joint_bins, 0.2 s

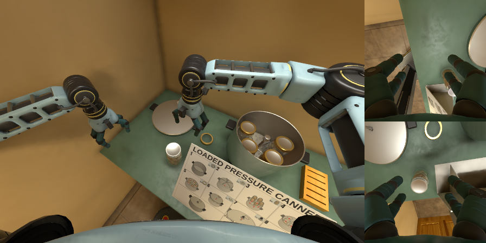R joints 95 23 -94 101 -85 87 28, 428 -27 269, 0 0 -100, -65 -76 0, 76, tips 18 -46 131, 19 47 131, -19 46 131, -19 -46 131. L joints 77 71 -81 121 -96 89 10, 404 268 229, 0 0 -100, 76 -65 0, 76, tips 18 47 131, 19 -46 131, -19 -46 131, -19 46 131. Torso joints 752. Base. Head 0 53. Camera 128 1 684, 60 0 -80, 0 -100 0

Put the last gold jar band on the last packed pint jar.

114 139 116 119 114 112 119 175 128 128 128 128 128 128 128 128 128 128 128 128 128 128 128 128 128 128 128 175 128 128 128 128 128 128 128 128 128 128 128 128 128 128 128 128 128 128
